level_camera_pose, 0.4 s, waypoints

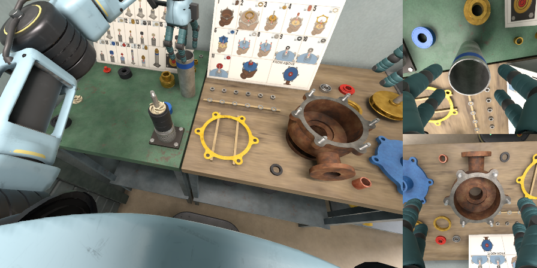R 365 170 210, 0 100 0, -98 0 21, 112, tips 19 -66 131, 19 66 131, -19 66 131, -19 -66 131. L -55 290 490, 0 100 0, 37 0 93, 66, tips 19 41 131, 19 -41 131, -19 -41 131, -19 41 131. Base. Camera 1290, 0 85 53, 100 0 0
R591542302500600500402500521112t500500500i500500500m500500500r500500500 L486572373500600500537500593066t500500500i500500500m500500500r500500500 B500500500

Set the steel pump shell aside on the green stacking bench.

R591542303 L486585373500600500537500593066t500500501
